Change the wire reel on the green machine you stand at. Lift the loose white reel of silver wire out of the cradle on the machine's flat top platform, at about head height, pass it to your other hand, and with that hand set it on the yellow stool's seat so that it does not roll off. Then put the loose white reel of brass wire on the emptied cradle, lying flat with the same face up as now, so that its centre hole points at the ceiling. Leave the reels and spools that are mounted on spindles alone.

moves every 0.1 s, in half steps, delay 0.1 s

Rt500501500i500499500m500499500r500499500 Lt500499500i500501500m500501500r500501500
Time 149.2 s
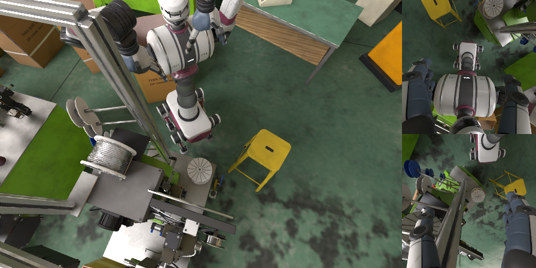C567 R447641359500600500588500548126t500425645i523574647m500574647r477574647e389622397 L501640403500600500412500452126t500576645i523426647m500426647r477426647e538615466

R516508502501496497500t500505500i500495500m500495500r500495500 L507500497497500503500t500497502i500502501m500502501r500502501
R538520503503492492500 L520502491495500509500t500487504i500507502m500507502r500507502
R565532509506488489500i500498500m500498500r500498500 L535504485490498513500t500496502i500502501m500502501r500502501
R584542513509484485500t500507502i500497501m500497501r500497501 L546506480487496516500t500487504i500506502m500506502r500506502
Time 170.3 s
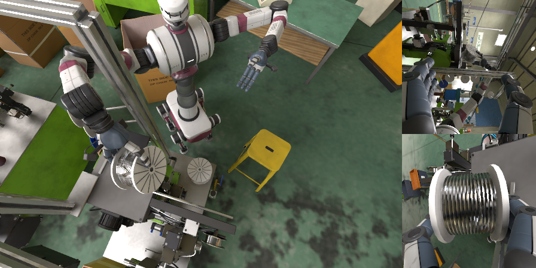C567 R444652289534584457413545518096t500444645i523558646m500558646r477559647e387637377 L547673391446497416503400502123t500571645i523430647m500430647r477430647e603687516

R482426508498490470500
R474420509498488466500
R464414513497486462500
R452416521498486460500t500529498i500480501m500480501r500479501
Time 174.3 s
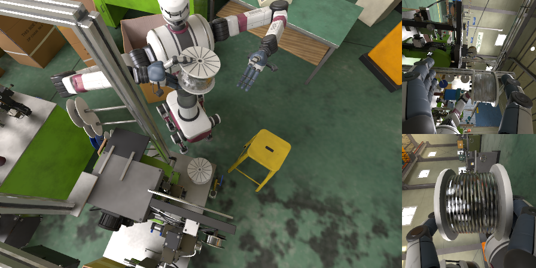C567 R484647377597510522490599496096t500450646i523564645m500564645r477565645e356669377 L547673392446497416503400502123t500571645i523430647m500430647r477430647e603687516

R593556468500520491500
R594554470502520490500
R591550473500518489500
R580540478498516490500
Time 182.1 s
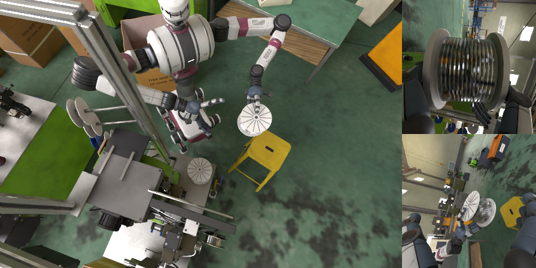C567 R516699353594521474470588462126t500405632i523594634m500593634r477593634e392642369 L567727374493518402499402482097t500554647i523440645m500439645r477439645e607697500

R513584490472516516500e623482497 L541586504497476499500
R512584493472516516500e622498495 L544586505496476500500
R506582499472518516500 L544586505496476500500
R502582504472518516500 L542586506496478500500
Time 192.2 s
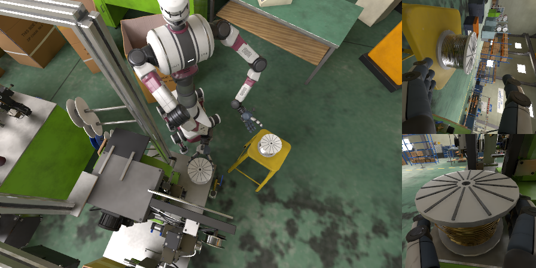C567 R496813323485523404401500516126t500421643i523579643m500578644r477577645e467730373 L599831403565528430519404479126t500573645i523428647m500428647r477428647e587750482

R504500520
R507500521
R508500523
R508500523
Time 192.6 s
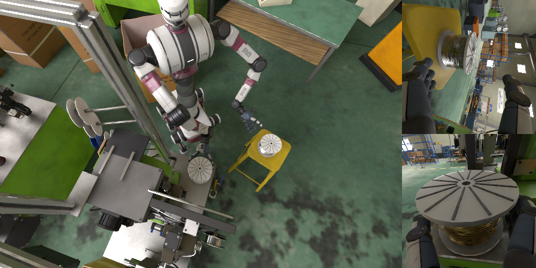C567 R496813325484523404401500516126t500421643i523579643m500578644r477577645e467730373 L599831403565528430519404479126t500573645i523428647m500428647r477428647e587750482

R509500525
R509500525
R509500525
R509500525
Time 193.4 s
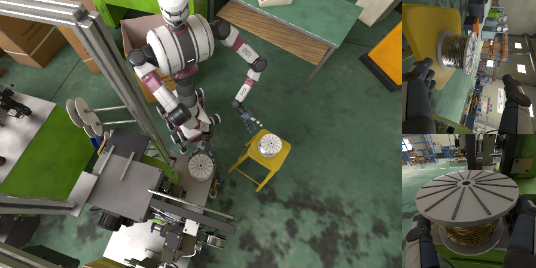C567 R497813330484523404401500516126t500421643i523579643m500578644r477577645e468731375 L599831403565528430519404479126t500573645i523428647m500428647r477428647e587750482

R509500525
R509500525
R509500525
R509500525
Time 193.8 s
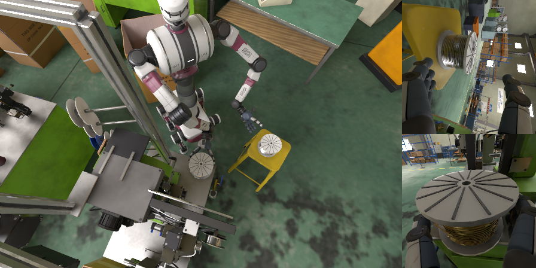C567 R498813332484523404401500517126t500421643i523579643m500578644r477577645e469731375 L599831403565528430519404479126t500573645i523428647m500428647r477428647e587750482

R509500525
R509500525
R509500525
R509500525
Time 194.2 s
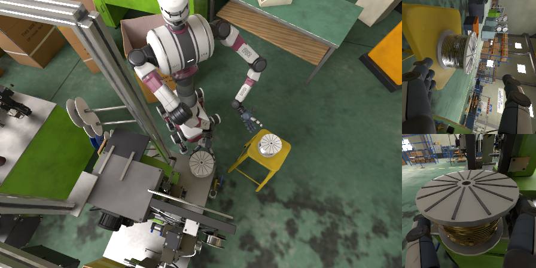C567 R499813335484522404401500517126t500421643i523579643m500578644r477577645e470731376 L599831403565528430519404479126t500573645i523428647m500428647r477428647e587750482

R509500526t500529508i500485506m500482506
R509500526
R507502525
R507502525
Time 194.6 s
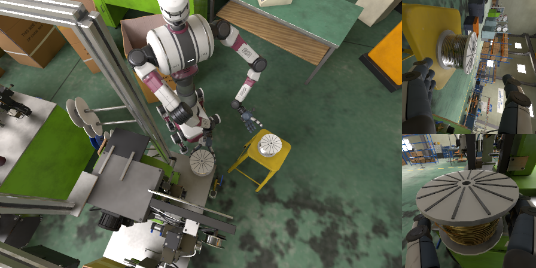C567 R499813337484523404401500517126t500421643i523579644m500578644r477577645e470732377 L599831403565528430519404479126t500573645i523428647m500428647r477428647e587750482

R509500525
R507500521
hold
hold
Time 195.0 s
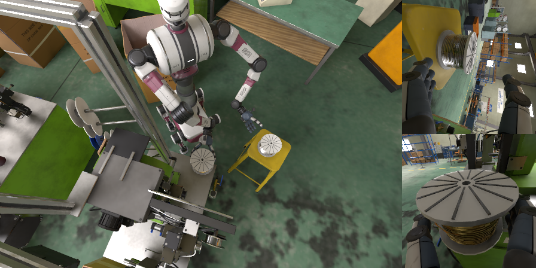C567 R500813339484522404401500516126t500421643i523578644m500578644r477577645e471732378 L599831403565528430519404479126t500573645i523428647m500428647r477428647e587750482

hold
hold
R500500500500500500500
hold
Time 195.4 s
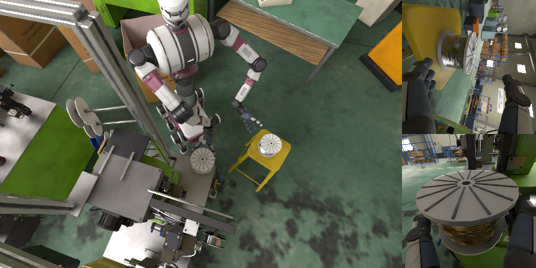C567 R500813340484522404401500516126t500421643i523578644m500578644r477577645e471732378 L599831403565528430519404479126t500573645i523428647m500428647r477428647e587750482

hold
hold
Re491504495
R500500500502498499500e469520483
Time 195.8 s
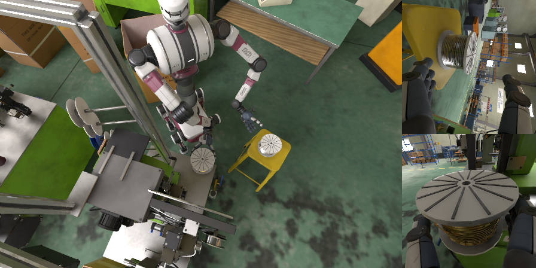C567 R500813340484522404401500516126t500421643i523578644m500578644r477577645e471732378 L599831403565528430519404479126t500573645i523428647m500428647r477428647e587750482

Re447536477
Re440546483
Re441550491
Re442552497
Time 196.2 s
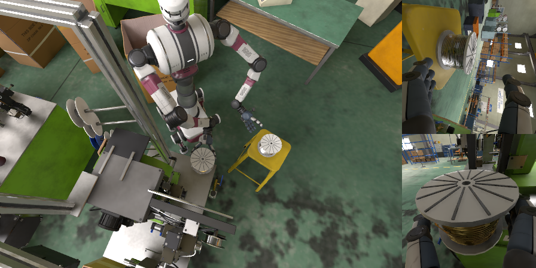C567 R500813340485523404401500516126t500421643i523578644m500578644r477577645e462738375 L599831403565528430519404479126t500573645i523428647m500428647r477428647e587750482

Re443552503
Re446552511
Rt500528508i500487505m500481506r500484505e449552518
Re452552525
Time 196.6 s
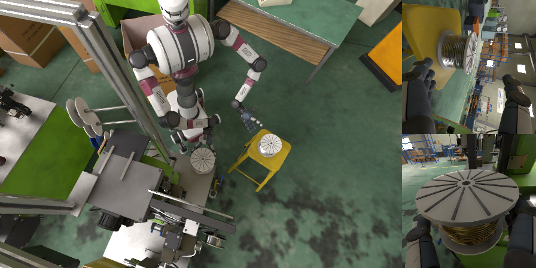C567 R500813340485523404401500516126t500421643i523578644m500578644r477577645e451749375 L599831403565528430519404479126t500573645i523428647m500428647r477428647e587750482

Re454552531
Re458550538
Re462548543
Re467548549
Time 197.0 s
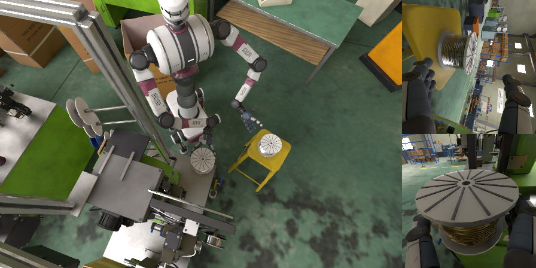C567 R500813340485524404401500516126t500421643i523578644m500578644r477577645e442759382 L599831403565528430519404479126t500573645i523428647m500428647r477428647e587750482

R499500498e471546554
Re475542559
Re482540564
Rt500517506i500492503m500489504r500490504e488532558
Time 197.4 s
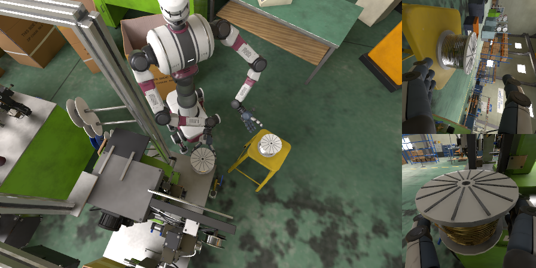C567 R500813340485523404401500516126t500421643i523578644m500578644r477577645e436769393 L599831403565528430519404479126t500573645i523428647m500428647r477428647e587750482

R502502504t500503502i500499501m500498501r500498501
R502502506500500500500t500499499i500501499m500501499r500501499
R502502506t500498498i500503498m500503498r500503498
Rt500497498i500503498m500504498r500504498
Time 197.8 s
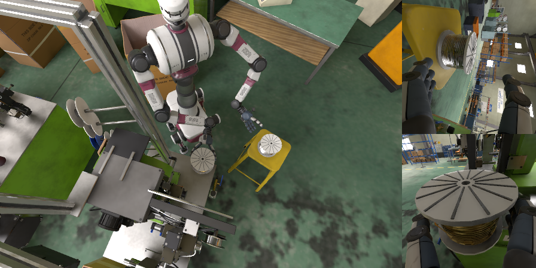C567 R500813340485523404401500516126t500419642i523580643m500579644r477578644e434773400 L599831403565528430519404479126t500573645i523428647m500428647r477428647e587750482

R502500504t500493496i500506496m500506496r500507496
Rt500491494i500507495m500507495r500508495
Rt500494496
hold
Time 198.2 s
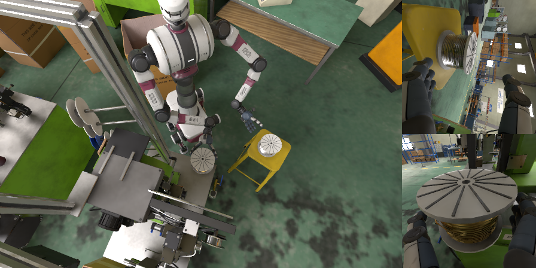C567 R500813341485523404401500516126t500413638i523586639m500585640r477585640e434773400 L599831403565528430519404479126t500573645i523428647m500428647r477428647e587750482

Rm500502499
R500500500498500501500r500501499
R501500502496502502500
R504502509490506502500
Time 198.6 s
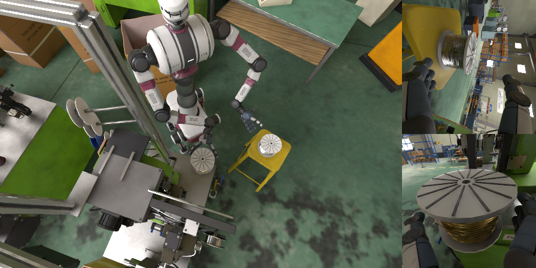C567 R500813341484522404401500516126t500410636i523588638m500588638r477587638e434773400 L599831403565528430519404479126t500573645i523428647m500428647r477428647e587750482

R510504518482510504500
R513506525476512506500
R515506529475514507500
R511504526472514490500
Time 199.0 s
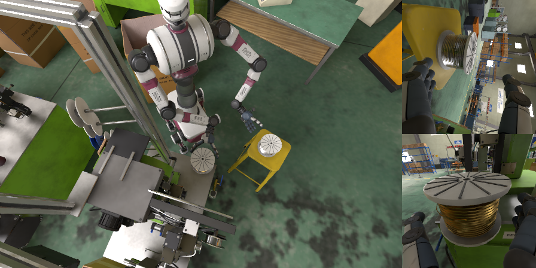C567 R502814345477509403403499523126t500410636i523588638m500588638r477588638e443772405 L599831403565528430519404479126t500573645i523428647m500428647r477428647e587750482

R506500515472510451500
R502500506472504416500
R498500501470500397500e496506511
R500502500469500394500
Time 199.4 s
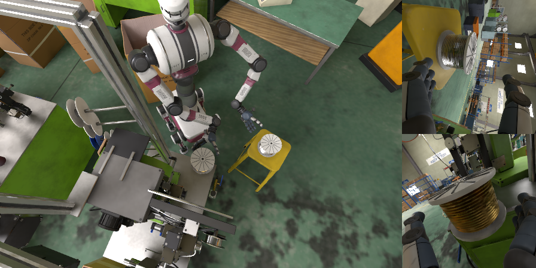C567 R503813348472500404413543525126t500410636i523588638m500588638r477588638e454769410 L599831403565528430519404479126t500573645i523428647m500428647r477428647e587750482

R500502500468500392500
R500500500469500394500
R497500499470500397500
R500500500474500415500
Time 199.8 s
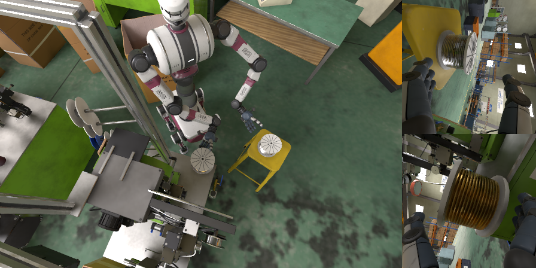C567 R503814348472500404470595509126t500410636i523588638m500588638r477588638e454770412 L599831403565528430519404479126t500573645i523428647m500428647r477428647e587750482

R500500500486500452500
hold
R500500500
hold
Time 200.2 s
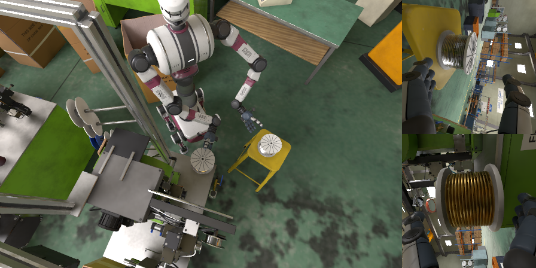C567 R503814348472500404500600500126t500410636i523588638m500588638r477588638e453770412 L599831403565528430519404479126t500573645i523428647m500428647r477428647e587750482

hold
hold
R496500491t500505503i500496503m500495503r500496503
R494502481
R491502475t500505503i500496503m500496503r500495503
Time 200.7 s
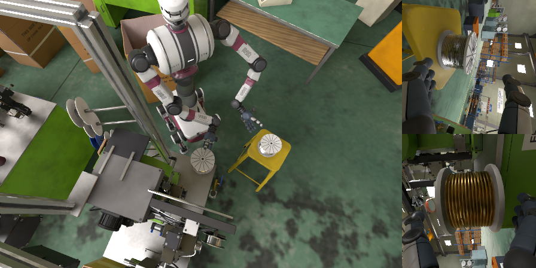C567 R503814347472500404500600500126t500411636i523587638m500587638r477587638e453770412 L599831403565528430519404479126t500573645i523428647m500428647r477428647e587750482

R492500477t500503502i500496503m500497502r500495503
R495500485t500502502i500495503m500497502r500495503
Rt500502502i500495503m500496503
Rt500497498i500495503r500497502
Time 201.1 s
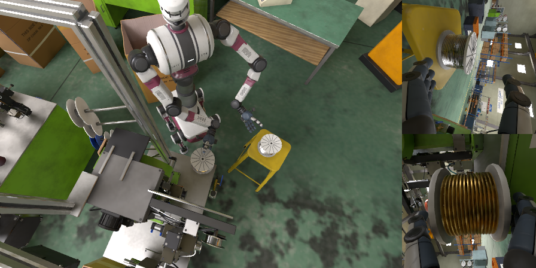C567 R501814343472500404500600500126t500415639i523581642m500582642r477581642e453770409 L599831403565528430519404479126t500573645i523428647m500428647r477428647e587750482

Rt500497498i500496503m500496503r500497503
Ri500496502m500494503r500496502
Ri500495502m500494503r500495503
Ri500494502m500494502r500493502
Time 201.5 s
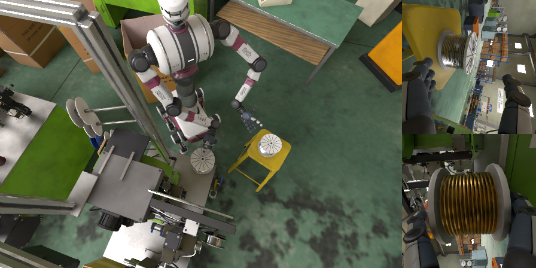C567 R502814343472500404500600500126t500413638i523577645m500577645r477577645e453769409 L599831403565528430519404479126t500573645i523428647m500428647r477428647e587750482

Ri500496501m500495501
Ri500493501m500495501r500496501
Rm500495500r500495500
Ri500495500m500495500
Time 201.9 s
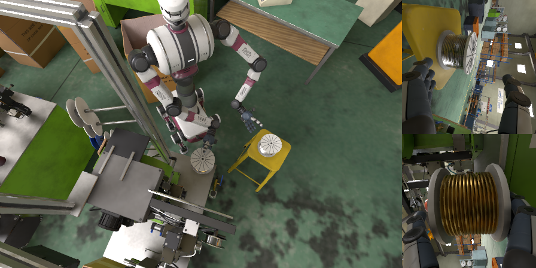C567 R502814343472500404500600500126t500413638i523569647m500570647r477571647e453769410 L599831403565528430519404479126t500573645i523428647m500428647r477428647e587750482

Ri500496500m500496500r500496500
Ri500496500m500496500r500496500
Ri500496500m500496500r500496500
Ri500496500m500496500r500496500
Ri500496500m500496500r500496500
Ri500496500m500496500r500496500
Ri500496500m500496500r500496500
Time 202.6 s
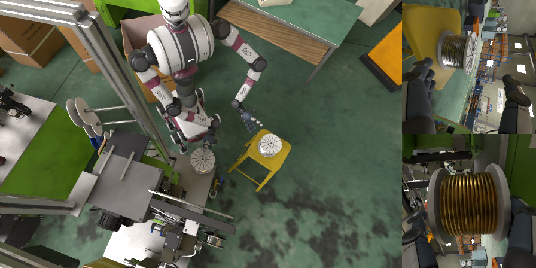C567 R502814343472500404500600500126t500413638i523560647m500560647r477561647e453769410 L599831403565528430519404479126t500573645i523428647m500428647r477428647e587750482

Ri500501500m500501500r500496500
Rr500501500
Rt500521509i500497500m500497500r500497500
Rt500531512i500490501m500490501r500491501
Rt500541511i500484501m500484501r500485501
Rt500536507i500483502m500484502r500484502
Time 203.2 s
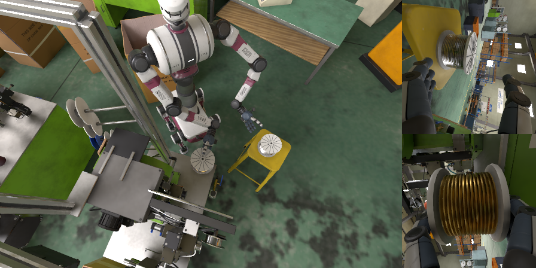C567 R501814343472501404500600501109t500431646i523558647m500558647r477558647e453769410 L599832403565528430519404479126t500573645i523428647m500428647r477428647e587750482

Rt500528501i500481500m500482500r500482500
R500488504t500522500i500479500m500479500r500479500
R502474510
R506458513
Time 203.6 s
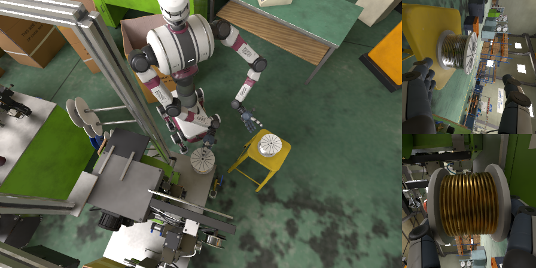C567 R501814343472502404500600502097t500443648i523559647m500558647r477558647e452770409 L599832403565528430519404479126t500573645i523428647m500428647r477428647e587750482

R511444510496498500500t500522500i500480501m500480501r500481501
R521436493493492499500
R533426470492484501500e481498471
R546424450490476502500
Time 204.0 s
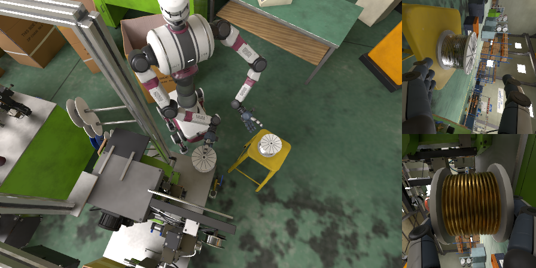C567 R505805343476503403500600503097t500447648i523562646m500562646r477562646e446771407 L599831403565528430519404479126t500573645i523428647m500428647r477428647e587750482

R553428436489470500500
R555438430489466500500
R556442423491464500500
R555446421491462500500e484476444
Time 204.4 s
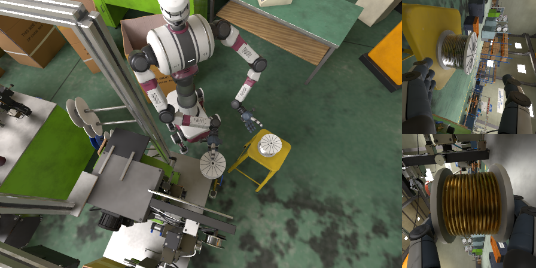C567 R516792329497501400500600501097t500447648i523562645m500562645r477562645e443769397 L599832403565528430519404479126t500573645i523428647m500428647r477428647e587750482

R555446421493462499500
R553444422493462499500
R554440420493460499500
R554440420495460498500
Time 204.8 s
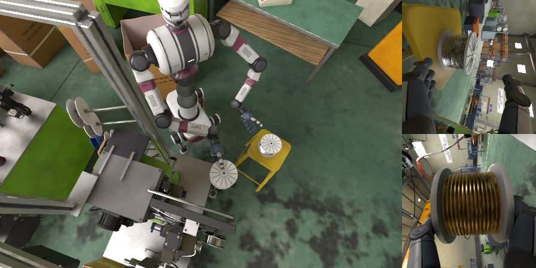C567 R529783313524500403500600500097t500447648i523562645m500562645r477562645e439763385 L599832403565528430519404479126t500573645i523428647m500428647r477428647e587750482

R553440420497462497500
R551438421497464499500e506450449
R550434419497466499500
R548430420499468498500
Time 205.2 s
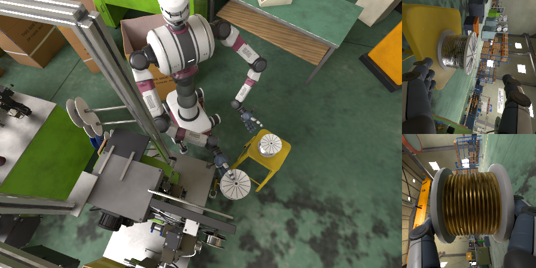C567 R541774296549501413499600501097t500447648i523562645m500562645r477562645e439753373 L599832403565528430519404479126t500573645i523428647m500428647r477428647e587750482

R544424420502472499500
R541420423503476501500
R537412425503482503500
R531404432506490504500
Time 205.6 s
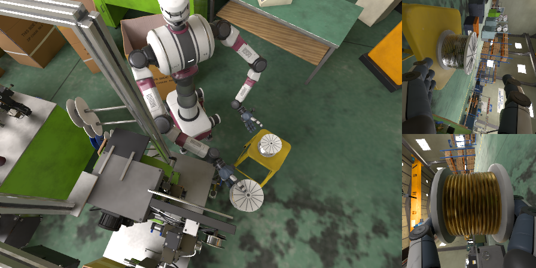C567 R551762280565506424496600504097t500447648i523562645m500562645r477562645e446739365 L599832403565528430519404479126t500573645i523428647m500428647r477428647e587750482

R526396440506498504500
R518392457505506502500
R509394476503514501500
R500402489503518501500
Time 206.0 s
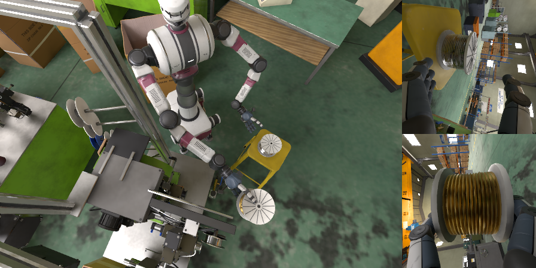C567 R556746269566513426491599510097t500448648i523563645m500563645r477563645e457721362 L599832403565528430519404479126t500573645i523428647m500428647r477428647e587750482

R495410498500518500500
R492416506499518498500
R493438509497514497500
R497462508
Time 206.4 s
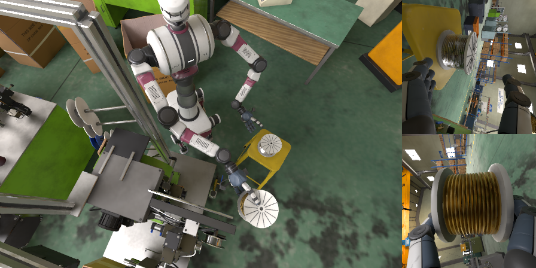C567 R556730268554518418490598515097t500448648i523563645m500563645r477563645e457710359 L599832403565528430519404479126t500573645i523428647m500428647r477428647e587750482

hold
hold
hold
hold
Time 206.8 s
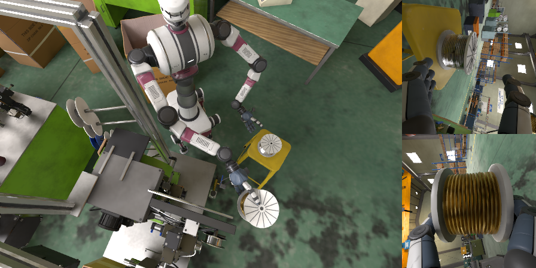C567 R556729267553518417490598515097t500448648i523563645m500563645r477563645e457709359 L599832403565528430519404479126t500573645i523428647m500428647r477428647e587750482

R498482505493500494500
R497480503
R496478506
R496476506
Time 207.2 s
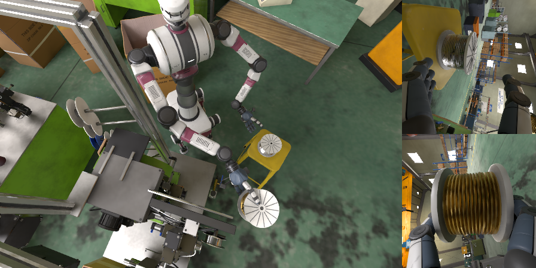C567 R556728268553517417491599515097t500448648i523563645m500563645r477563645e457709359 L599832403565528430519404479126t500573645i523428647m500428647r477428647e587750482

R499478507
R500480504494500496500
R500484504
hold
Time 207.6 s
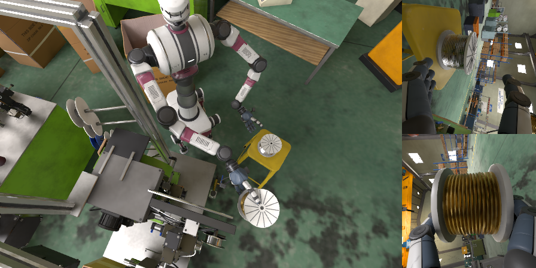C567 R555727268553517417491599514097t500448648i523563645m500563645r477563645e457709358 L599832403565528430519404479126t500573645i523428647m500428647r477428647e587750482

hold
R497462512494508496500
R494438520494516496500
R489414529494526496500
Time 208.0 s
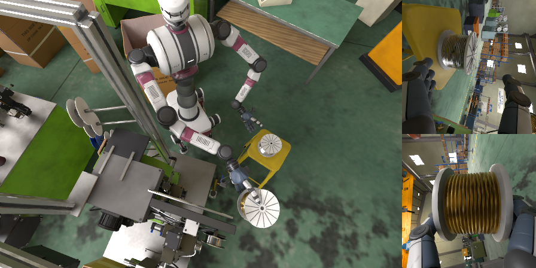C567 R555725269550517415491599514098t500448648i523564645m500564645r477564645e457708358 L599832403565528430519404479126t500573645i523428647m500428647r477428647e587750482

R482402534493532494500
R476396539493534494500
R469400540491534495500
R461404541492534497500
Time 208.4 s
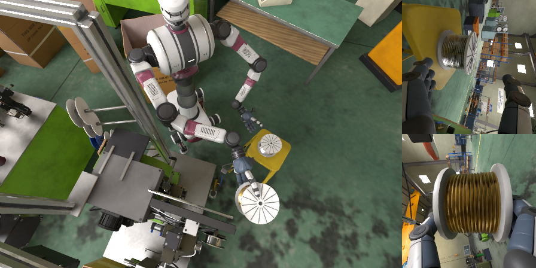C567 R551708275530516406495599516098t500449648i523564645m500564645r477564645e458701358 L599832403565528430519404479126t500573645i523428647m500428647r477428647e587750482

R457404541492536497500
R450406539490536498500
R446410537490536498500
R440414533490536498500
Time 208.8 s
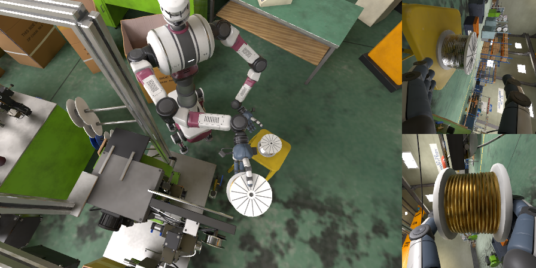C567 R541691282506515401499599515098t500449648i523564645m500564645r477564645e460693359 L599832403565528430519404479126t500573645i523428647m500428647r477428647e587750482

R436416528490536498500
R431418526488536498500
R427420523489536500500
R424424516489536500500
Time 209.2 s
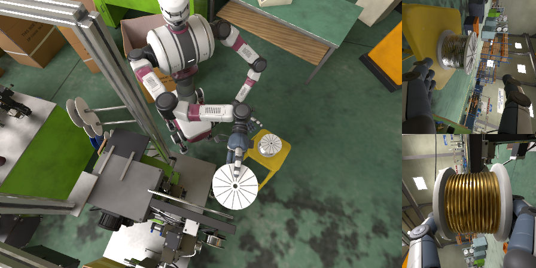C567 R527677287482514403503599513098t500449648i523564645m500564645r477564645e462685361 L599832403565528430519404479126t500573645i523428647m500428647r477428647e587750482

R422428510489536500500
R418434507490536502500
R415436504492538501500e498480505
R412440499492536501500e496480502
